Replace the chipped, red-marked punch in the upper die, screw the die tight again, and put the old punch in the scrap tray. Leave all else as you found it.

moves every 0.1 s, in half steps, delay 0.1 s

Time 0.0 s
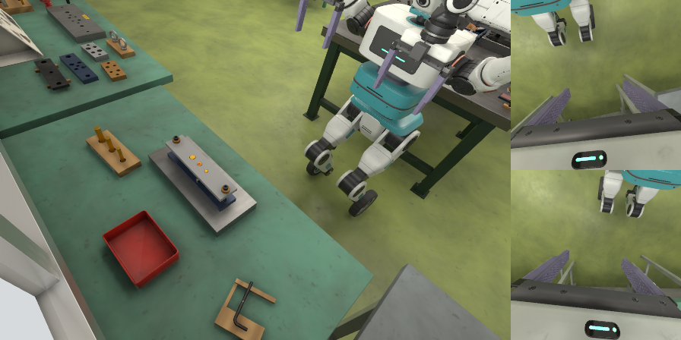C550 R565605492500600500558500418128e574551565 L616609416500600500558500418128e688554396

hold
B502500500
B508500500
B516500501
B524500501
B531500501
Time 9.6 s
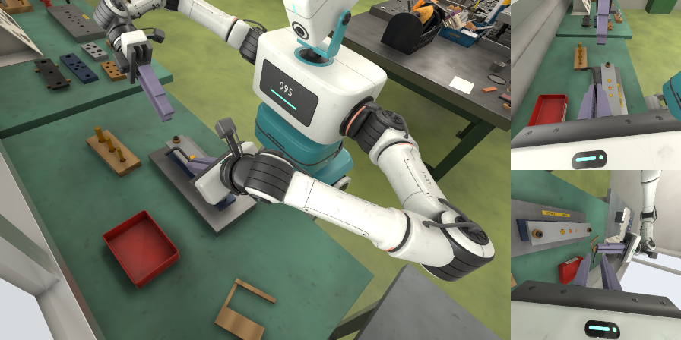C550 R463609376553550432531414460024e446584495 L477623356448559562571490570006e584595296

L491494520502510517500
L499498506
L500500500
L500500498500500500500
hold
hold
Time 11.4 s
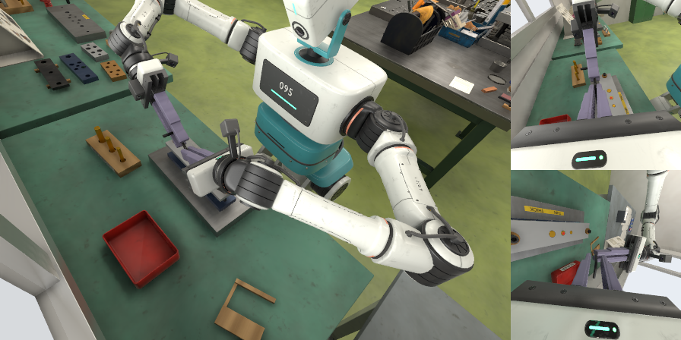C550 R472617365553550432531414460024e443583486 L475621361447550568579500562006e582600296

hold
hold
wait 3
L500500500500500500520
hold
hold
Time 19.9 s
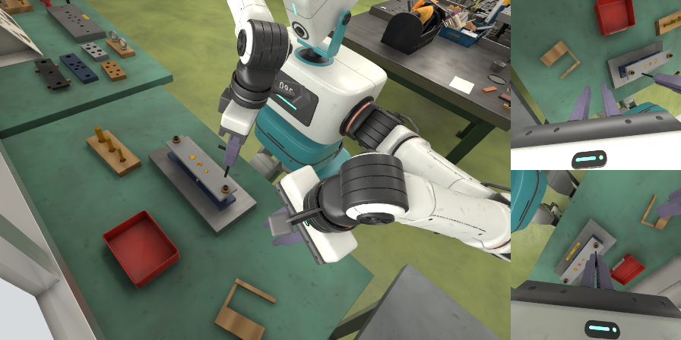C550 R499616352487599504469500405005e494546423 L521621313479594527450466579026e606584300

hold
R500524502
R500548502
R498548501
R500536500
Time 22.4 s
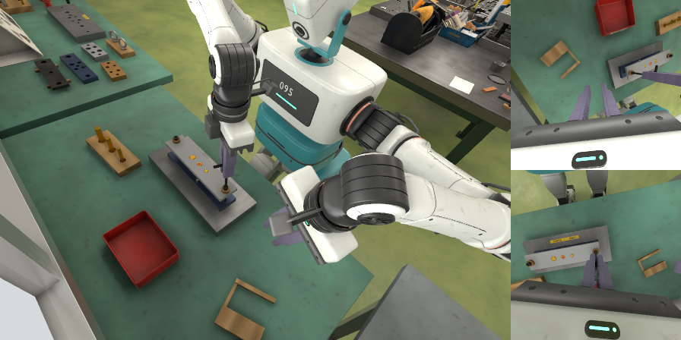C550 R498627353500600500548500412005e477553425 L522621313479594527450466579026e606584300

R500506500500396500500
R500506500500402500500
R500506500500440500500
R500506500500480500500
R500506500500496500500
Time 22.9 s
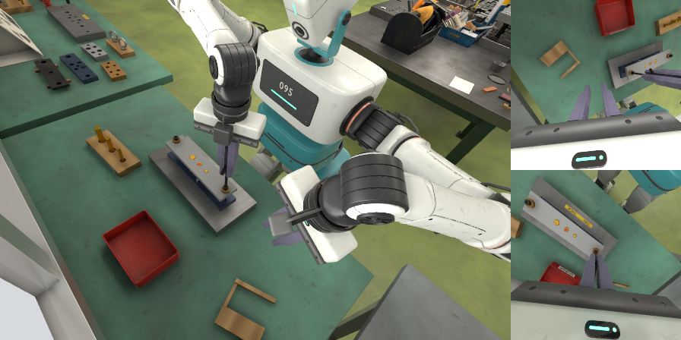C550 R498627353500600500595500468005e472559423 L521621313479594527450466579026e606584300

hold
R500502500 L497500503500504502497
R500488500 L476496523502524515500
R498468500498500500500e508486508 L453492546507546531500
R491452504490506491500e490480532 L439490561508560543500
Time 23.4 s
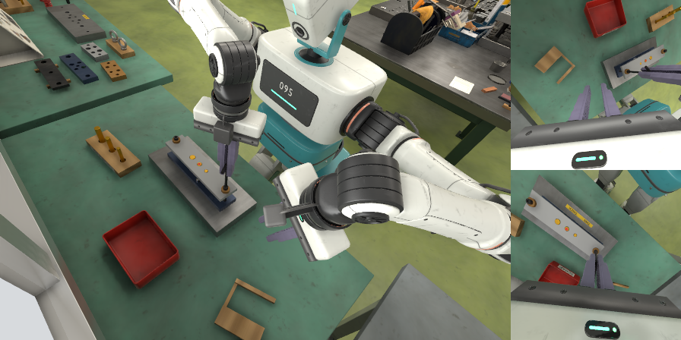C550 R498625353500600500595500469005e472559423 L518620316475592531463461584024e605585300

R477452509480516482500e459484564 L431486567506564551500
R461474517467528467500e421502608 L429486569502562556500
R447496524456536454500e393536646 L434486566500560558500
R439504528453538443500e388576664 L434486566497556561500
R435502529453538434500e409604665 L431484569495554567500
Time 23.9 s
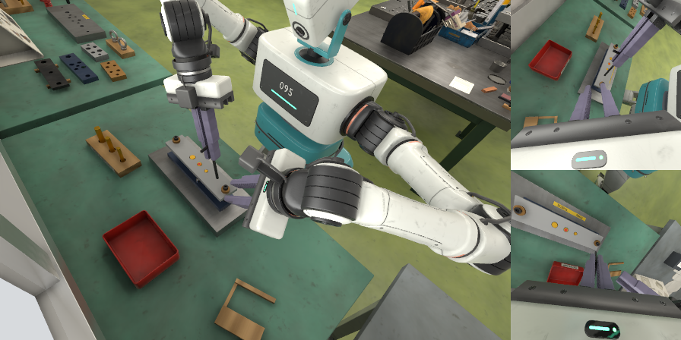C550 R488618357525591468580462454005e456559446 L499617334459574553537460584023e600589297

R437500527459532436500 L437484562494548564500
R444496527465526442500 L445486554493538558500
R456496520476518455500 L459490541494528546500
R468498512485512469500 L473492526496518532500
R482500506492506483500 L484496513498508518500
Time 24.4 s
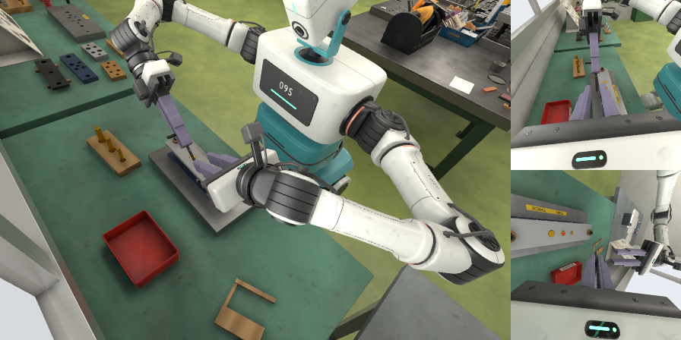C550 R474618364552554434535416459005e441588482 L485613349448553567577496563023e592597296

R495500503 L495500503500502506500
hold
L502500499500500500500
hold
L500500500
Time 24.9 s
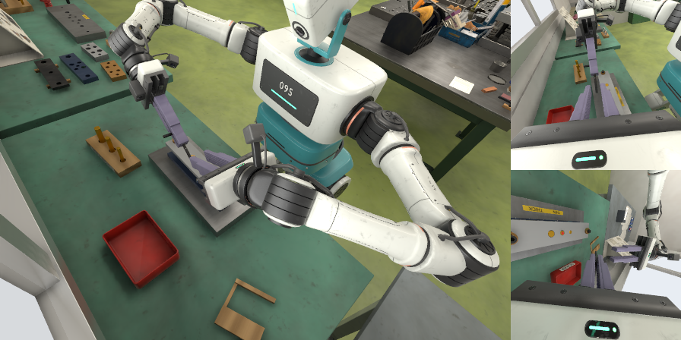C550 R472618364553550432531413460005e441591485 L483613350447550568579500561023e591598295

hold
L488510514
L476524531
L469532540e471496501
L469530540e471498501
L476522531e473502501
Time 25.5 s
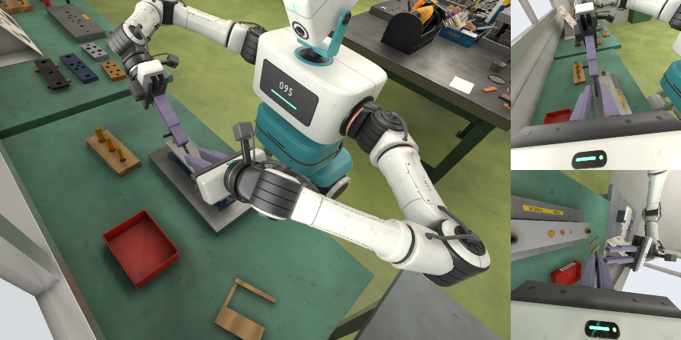C550 R472618364553550432531413460005e441591485 L479617356447550568579500561023e587598295

L484518521
L493510511
hold
hold
L500500500500500500477
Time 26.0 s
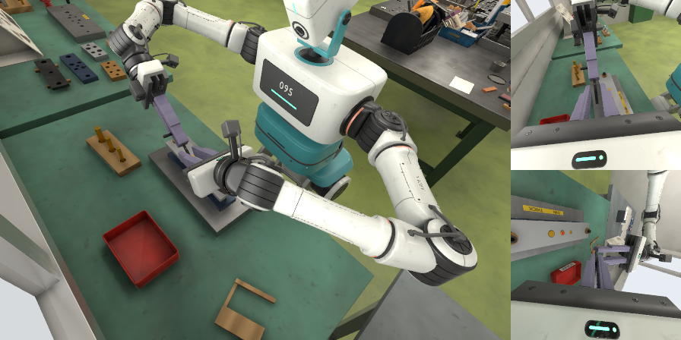C550 R472618364553550432531413460005e441591485 L475621361447550568579500561023e583599296

hold
L498502501
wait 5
R500500500500500500519
hold
hold
hold
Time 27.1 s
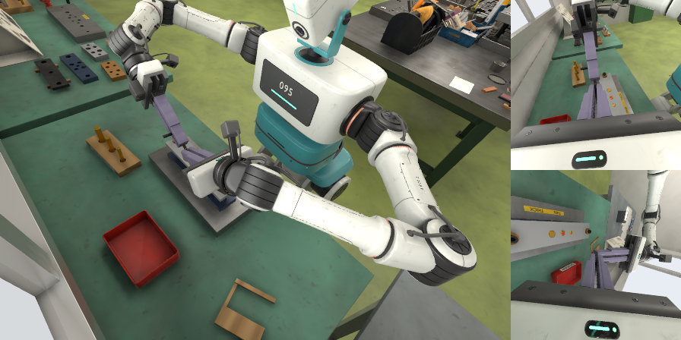C550 R472618364553550432531414460005e441591485 L475621361447550568579500561006e582599296

hold
L500498500
R494492509
R475474535500502498500
R460468552511510490500
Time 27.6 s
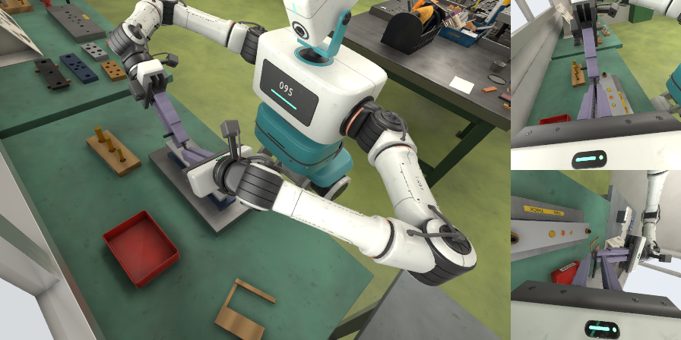C550 R472617365553550432531414460024e441591486 L475621361447550568579500561006e582599296

R467482547538528472500e515470529
R481498532559546455497e514454510 L507502487500494492500
R493508521564556450500e512456501 L522506460498476468500
R498514516564560452500e511456490 L537510435494458449500
R498518514563562454500e513454491 L547510419491442440500
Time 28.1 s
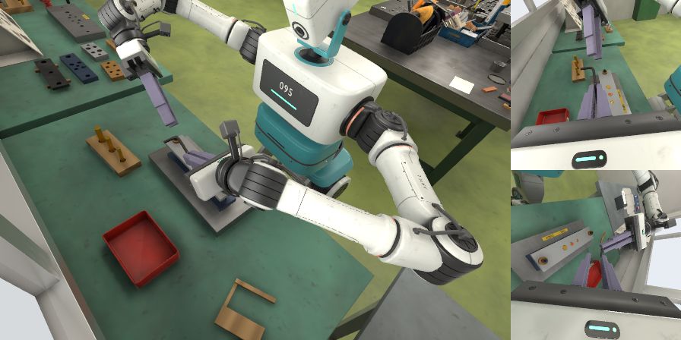C550 R465613376548560437489432427024e445584492 L477622357447556564573492568006e585596296

R497518514563566456500 L554510410490432442500
R497516514560570458500 L555510407489426448500
R498516514558574459500 L554510409487422453500
R498516514557576463500e522446485 L555508407485416461500
R497516514554578466500e528442480 L555506407483414471500
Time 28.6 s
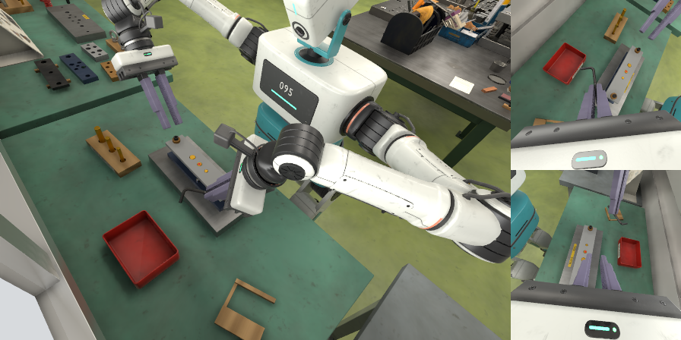C550 R464618380540576448424496435021e448572489 L491625333455586525508476597006e594580299

R497514514553582468500e521456481 L555504405480412481500e518462519
R496514516551584472500e513472481 L555504405478412488500e516466517
R496514516548586475500e511476482 L555510407474412496500
R498516514545588476500e509480480 L549530411474418504500
R497516514542590480500e509482480 L537562427478438507500
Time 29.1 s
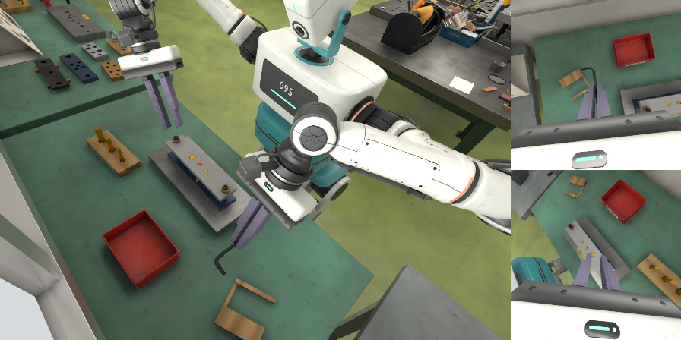C550 R463622384529588463408536516021e454561483 L507626307470592475430497571006e599571304

R497514514541592484500e507484479 L523588448484460506500
R496512516539594485500e508484477 L509596473493480504500
R496514516536596488500e512480476 L499586489
R496514516533596492500e513480474 L497564497
R498512514530596495500e511484474 L498540500
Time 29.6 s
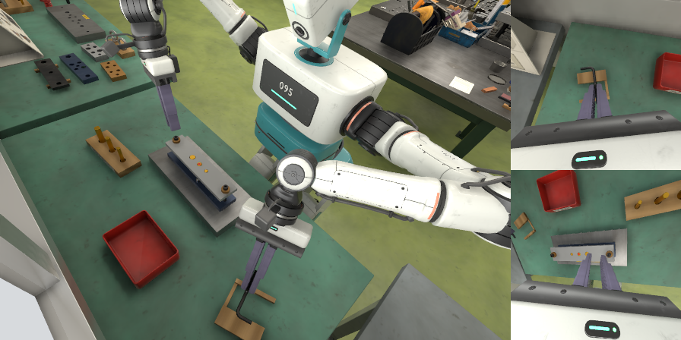C550 R462626388517596478465526590021e456556477 L512648294478587455410500544006e597576301

R498512516529598499500e507490473
R496512516526596503500e511486472
R497512514521590505500e511486472 L500500500
R497508512517576506500e515484475 L500500500
R500506508511556505500
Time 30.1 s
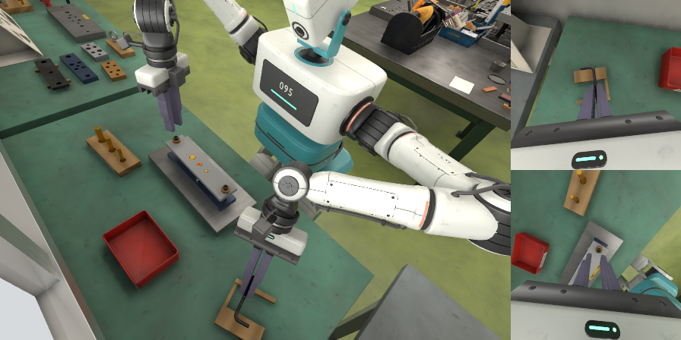C550 R461630392504600495551503586021e459552470 L512653294478587455410500544006e596578300

R499504506507536504500
hold
hold
R500500500500500500500 L500520500e498518493
L500540500e495532488
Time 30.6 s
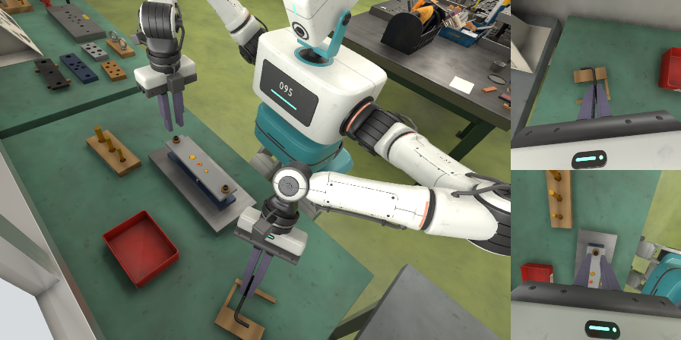C550 R461631393500600500574500567021e462549467 L512653294478587455410500544006e596578300

L500542500e494528490
L500532502
L500524502
L502520500500500500516
L502512500
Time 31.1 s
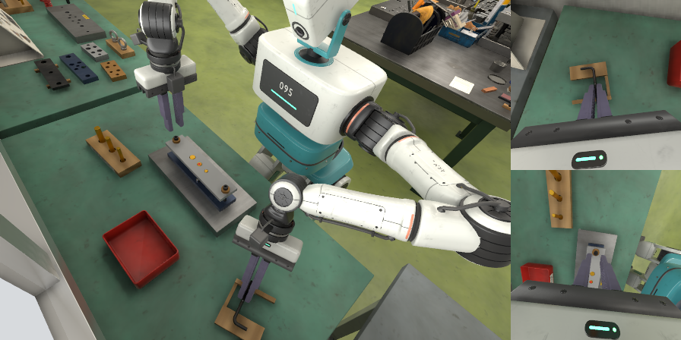C550 R461631393500600500574500567021e462549467 L512663294478587455410500544006e594584298

L500506500
hold
hold
hold
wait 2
L500462500
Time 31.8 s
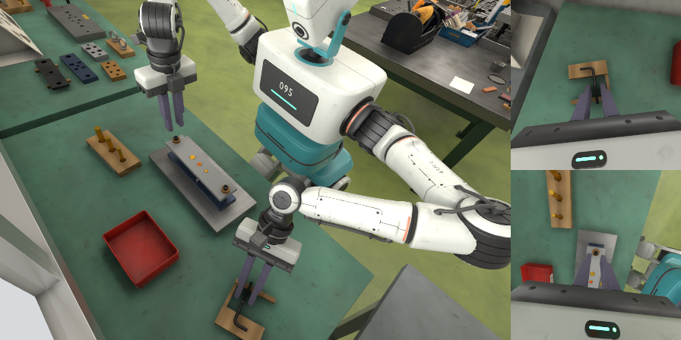C550 R461631393500600500574500567021e462549467 L512664294478587455410500544022e594585298

L500424500
L500402500e519464513
L500394502499504498500e515460514
L497398512497524487500e504460516
L494414523494546474500
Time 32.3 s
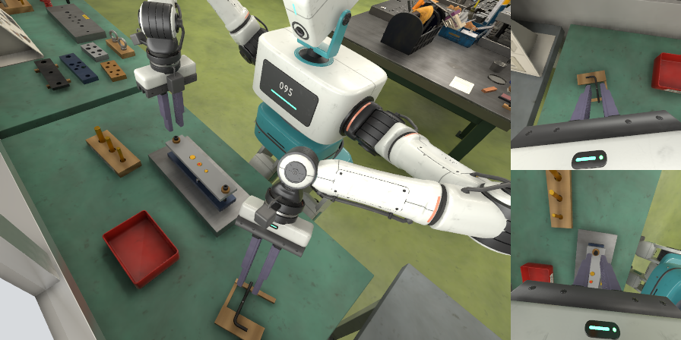C550 R461630393500600500574500567021e462549467 L512641295478587456412502548022e598578300

L491448535492564465500
L490480541490578458500
L489496543490586456500
L489500545492588457500e471482507
L489500543493590461500e473484508
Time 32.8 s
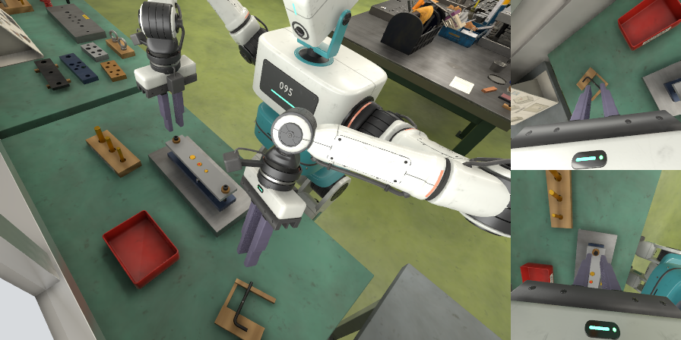C550 R461631393500600500574500567021e462549467 L509632305482591463468530590022e593571303

L489500543495590464500
L489500543495590464500
L489500545496592466500
R500500500 L489500545498592468500
L491500543498592468500e469496507
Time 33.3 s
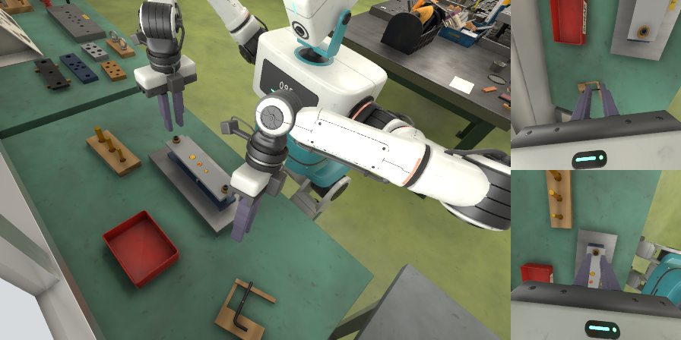C550 R461631393500600500574500567021e462549467 L506631318486595473558530576022e585569304

L489500543497594470500e471494507
L489500545499594473500e470500505
L489500545500594475500e468506502
L489500545502594478500e468506502
L489500545503596478500e468508502
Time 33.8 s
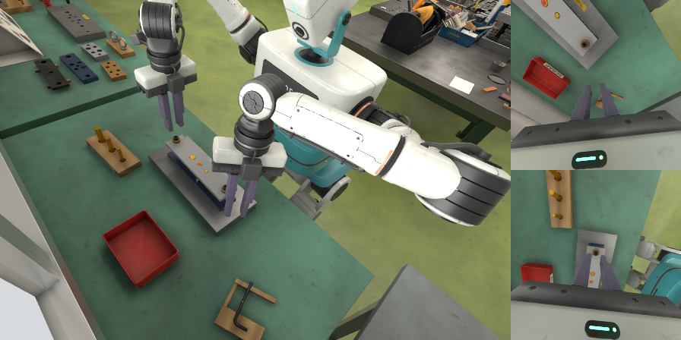C550 R461631393500600500574500567021e462549467 L503631330491598481600509499022e576569306

L491498545503596480500e468510504
L491498543504596483500e468512504
L489498543506596485500e466512504
L489500545505596487500e466514504
L489500545507596487500e466516506
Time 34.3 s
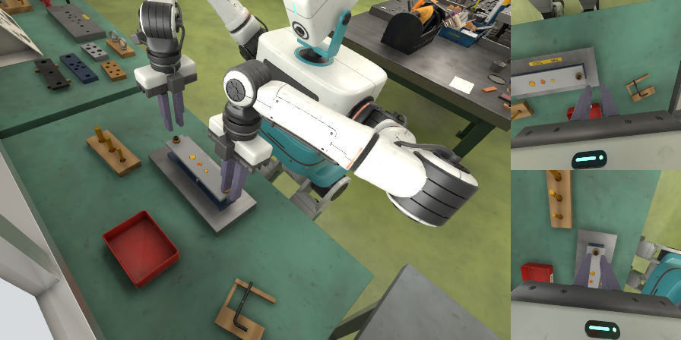C550 R461630393500600500574500567021e462549467 L500631342496600492559496420022e567571307

L490500541507588489500e467516506
L491498535506578493500e472514505
L496498526505560497500e481512503
L496500517504538499500e487510501
L498500508502518499500e494504500
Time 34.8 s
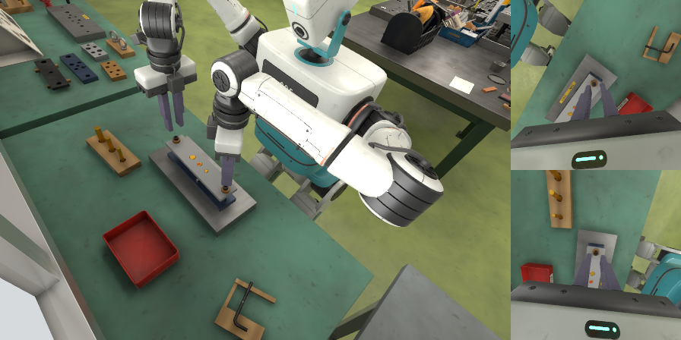C550 R461631393500600500574500567021e462549467 L498631352499600499492499400022e558575308

hold
L500500500
L500500500500500500500
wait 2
R500528500500514500500 L500528502500514500500
R498554500500526500500 L498556501500526500500
R498554500500520500500 L498554500500520500500
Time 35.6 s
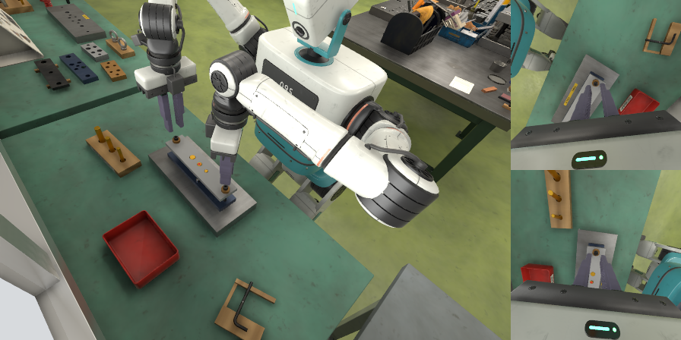C550 R461633393500600500577500564021e462549466 L498633353500600500482500402022e557577308

R500538500498508500479 L500538500500508500478
R500520500 L502520500
R500506500500502500500 L500508500
hold
hold
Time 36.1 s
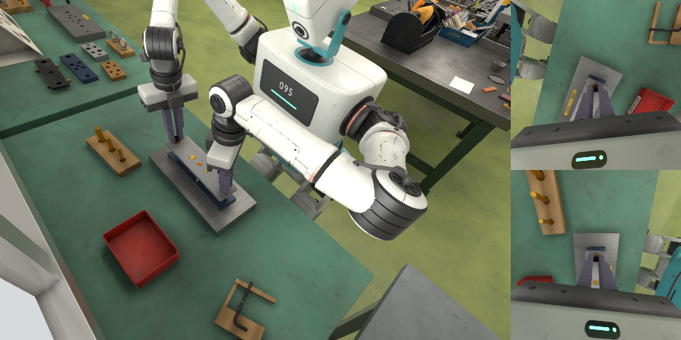C550 R461642393500600500583500556012e460550464 L498642353500600500473500404013e556582306

hold
hold
R500500500500450500500 L500500500500452500500e506486501
R500500500500400500500 L500500500500402500500
R498500500500384500500 L500500500500384500500
R498500500500384500500 L500500500500384500500e509476506
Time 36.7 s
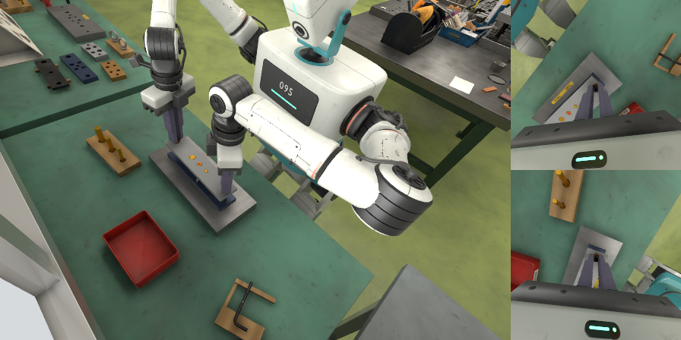C550 R461642393500600500547500588012e457553465 L498642353500600500521500402012e557580307

R498500500498384500500e478530507 L500500500500384500500
R499500498498384500500 L500500500500382500500
R499500498500384500500 L500500500500382500500
R499500498500382500500 L500500500500384500500e508474510
R499500498498382500500 L500500500500384500500
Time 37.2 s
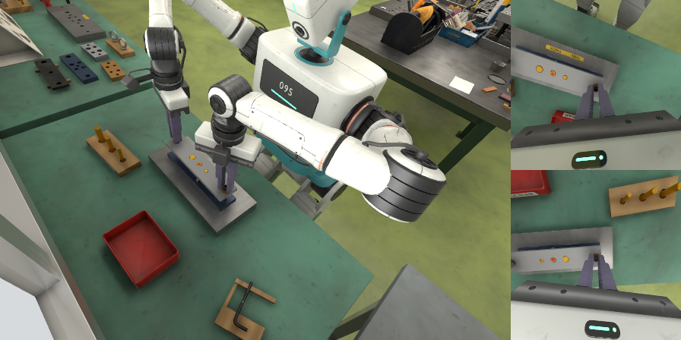C550 R461642394500600501441499581012e451562466 L498642353500600500597500476012e559573309

R499500498498384500500e487522503 L500500500500384500500
R499500498498384500500 L500500500500384500500
R499500498500384500500 L500500500500384500500e506468516
R500500498500384500500 L500500500498382500500
R500500498498384500500 L500500500498382500500
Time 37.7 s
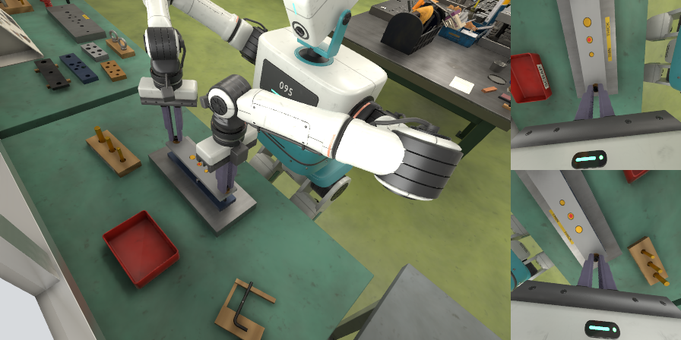C550 R461642394500600501402500482012e446569467 L498642353500600500564500577012e561566312

R500500498498382500500e492522500 L502500500500384500500e509468521
R500500498500382500500 L502500500500384500500
R500500498500384500500 L502500500500384500500
R500500498500384498500e492518498 L502500500500384500500e505464528
R500500498500382500500 L502500500500384500500
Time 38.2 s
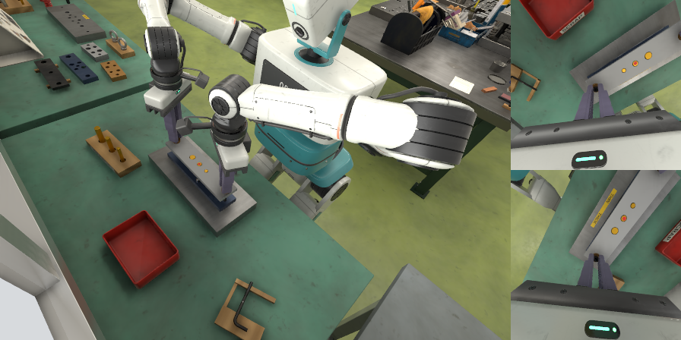C550 R461642393500600500473500404012e443576466 L498642353500600500459500591012e562557318

R500500498500382500500 L502500500500384500500
R500500498500384500500e495516497 L502500500500384498500
R500500498500384500500 L502500500500382498500
R500500498500384500500 L500500500500382500500
R500500498500390500510 L500500500498392500510e499478529
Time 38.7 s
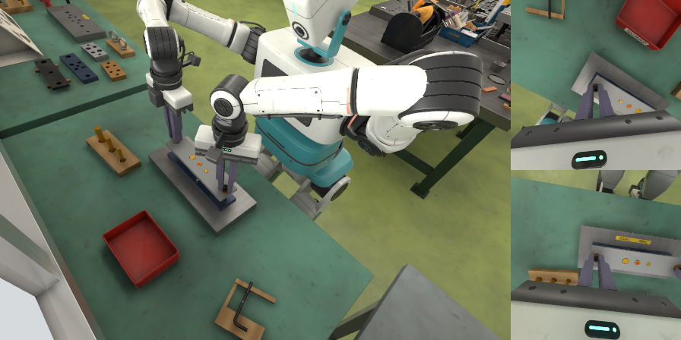C550 R461642393500600500575500434012e442581466 L498642353499600501400499502012e564548327

R500500500500426500500 L500500500499428498500
L500500502500474500500e498508491
R500500500500538500500e503490503 L500500502500538500500
R500500498500592500500 L500500498500592500500
R500500498500614500500 L500500498500614500500
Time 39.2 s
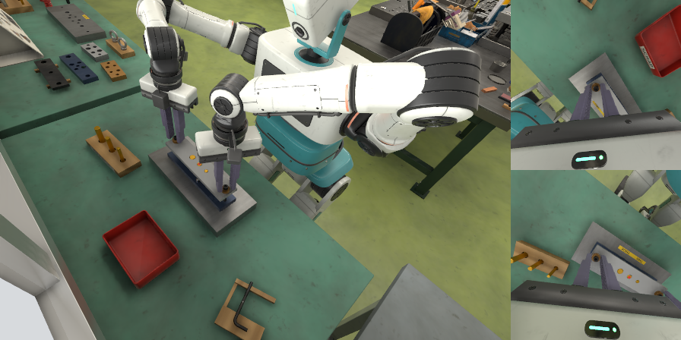C550 R461642393500600500587500450022e441583465 L498642353500600500402500482022e564547328

R502500500500616500500e505482505 L500502500500616500500
R502500500500616500500 L500502500500616500500
R500500502500618500500e507480506 L500500500500616500500
R500502500498618500500 L500500500500616500500
R500500500498616500500e509478506 L500500500500616500500
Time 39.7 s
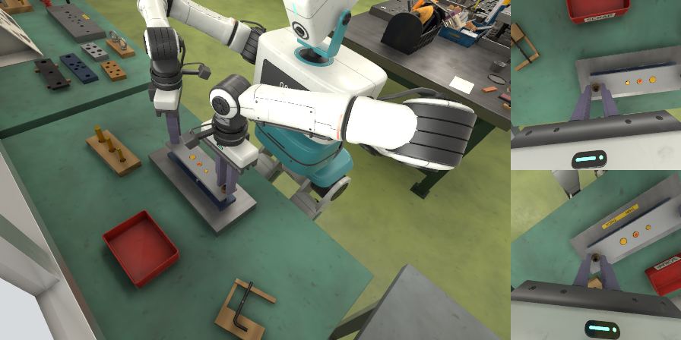C550 R461642393500600500493500400022e443578466 L498642353500600500441500580022e562557318

R500500500500616500500 L500500500500618500500
R500500500500616500500 L500500500500618500500
R500500500500616500500e510476502 L500502500500616500500e493526486
R500500502500618500500 L500500500500616500500
R500500500500618500500 L500500500500616500500
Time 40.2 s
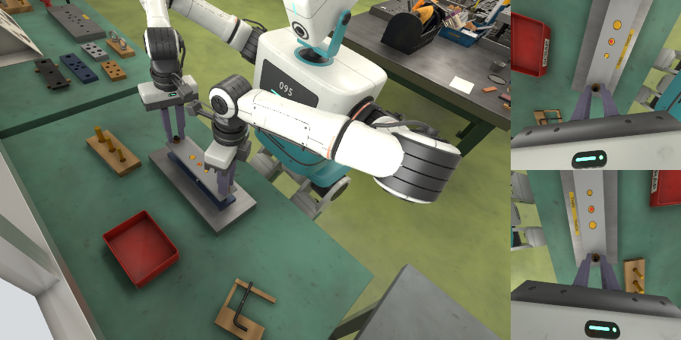C550 R461642393500600500408500462022e445572467 L498642353500600500547500588022e561566312

R500500500500616500500e514476502 L498502500500616500500e492526490
R500500498500616500500 L500502500500616498500
R500500500500616500500 L500498500500616500500
R500500500500616500500e516470502 L500500500500616500500e494522492
R500500500500616502500 L500502500500618500500e495512497
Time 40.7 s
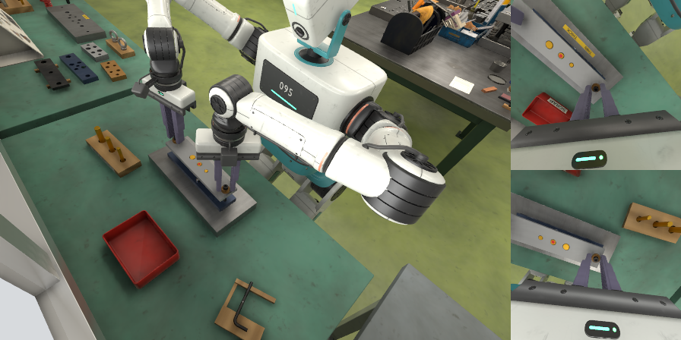C550 R461642393500600500425500567022e448566467 L498642353500600500600500497022e559574308

R500500500500616502500 L500500500500618500500
R500500500500618500500 L500500500500616500500e495518495
R500500500500618500500 L500500500500616500500
R500500500500616500500e526468496 L500500500498616500500
R500500500500616500500 L500500500498616500500
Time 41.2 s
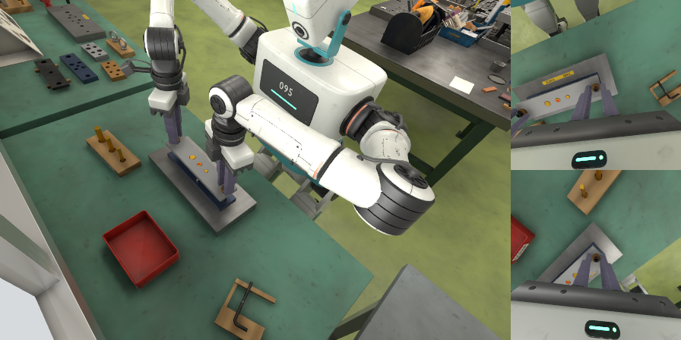C550 R461642393500600500528500596022e454557466 L498642353500600500541500409022e557579307

R500498500500610500478 L500500500500610500478e495516497
R500500500500574500500 L500502500500574500500
R500500500500534500500 L500502500500534500500
L500500500500512500500
hold
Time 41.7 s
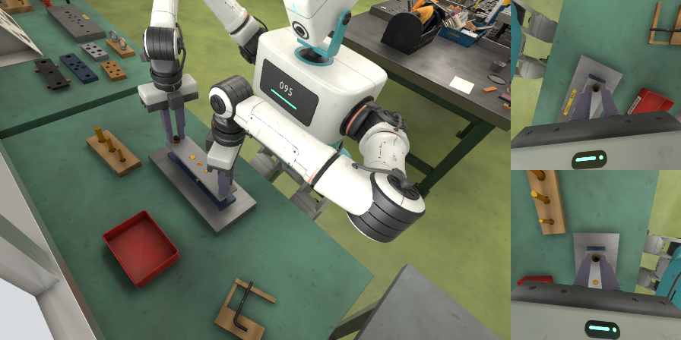C550 R461642393500600500583500556012e460551465 L498642353500600500473500404022e556583306

hold
hold
hold
hold
hold
R498500500500450500500 L500500500500450500500
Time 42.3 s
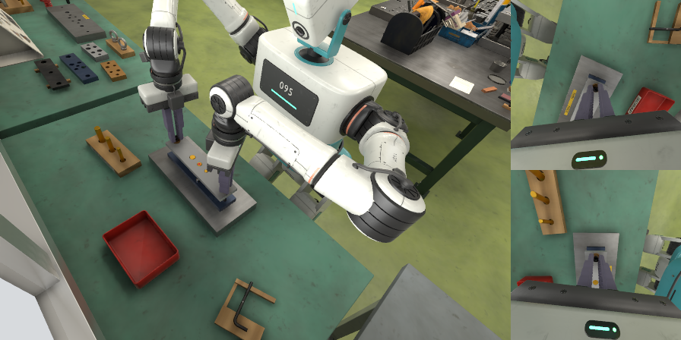C550 R461642393500600500582500557012e460551465 L498642353500600500473500404013e556583306

R500500500500402500500 L500500500500400500500e505480505
R498500500500386500500 L500500500500386500500
R498500500498382500500e475530508 L500500500500384500500
R498500500498382500500 L500500500500382500500
R498500500500384500500 L500500500500382500500e506474508
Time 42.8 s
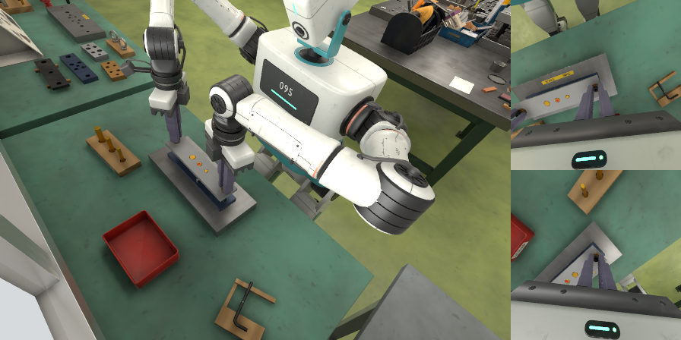C550 R461642393500600500504500600012e454558466 L498642353500600500561500421012e557579307

R499500498500384500500 L500500500500384500500
R499500498498384500500 L500500500500384500500
R499500498498384500500e484526504 L500500500500384500500e508474510
R499500498498384500500 L500500500500384500500
R499500498498382500500 L500500500500384500500
